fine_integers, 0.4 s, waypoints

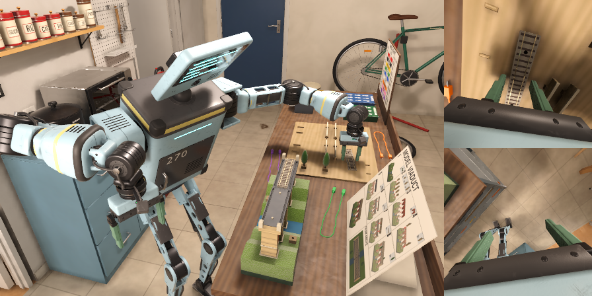R 411 -369 216, 0 0 -100, 0 -100 0, 110. L 463 630 21, -1 0 -100, -81 -58 0, 50. Base. Camera 1030 -618 788, -66 57 -48, 67 74 -5
41067,-36900,21573,-31400,23,36,11000,46266,62976,2135,27920,-14375,-108,4978,0,0,0

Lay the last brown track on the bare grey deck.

41054,-36908,21550,-31400,23,38,11000,46325,62945,2139,27849,-14489,-27,270,-4,12,0
